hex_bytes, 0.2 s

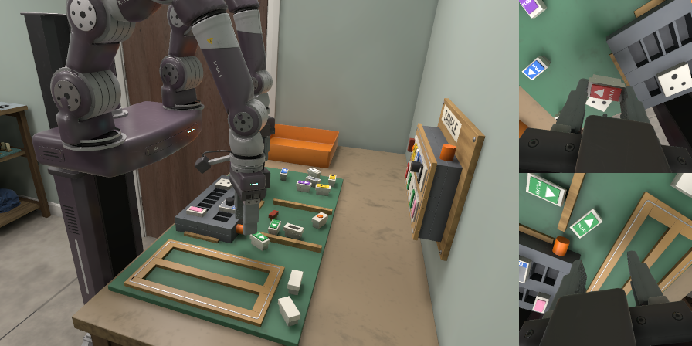R -19 379 615, -1 100 -1, 32 -1 -95, 55. L 2 362 954, 1 100 1, -86 1 -51, 44. Base. Camera 481, 1 40 92, 100 -3 0

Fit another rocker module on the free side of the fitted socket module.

9746C9851812805AC06AC7CE96E8077FB7FCBB2A3E800800800
